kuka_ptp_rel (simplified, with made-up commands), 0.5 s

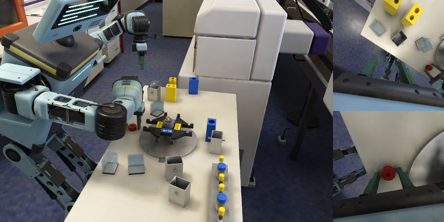R joints 112 11 -94 112 83 -87 12, 361 21 20, 0 0 -100, 100 -1 0, 50. L joints 150 77 -98 135 112 -101 81, 330 322 194, 0 0 -100, 36 -93 0, 59. Torso joints 399. Base. Camera 695 -970 727, -15 84 -52, 98 18 1

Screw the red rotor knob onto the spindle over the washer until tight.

R: PTP_REL {A1 0.82, A2 0.05, A3 0.97, A4 0.31, A5 1.14, A6 -0.76, A7 0.12}
R: GRIP(29.0)
L: PTP_REL {A1 0.01, A2 0.05, A3 0.01, A4 0.03, A5 0.01, A6 -0.01, A7 -0.01}
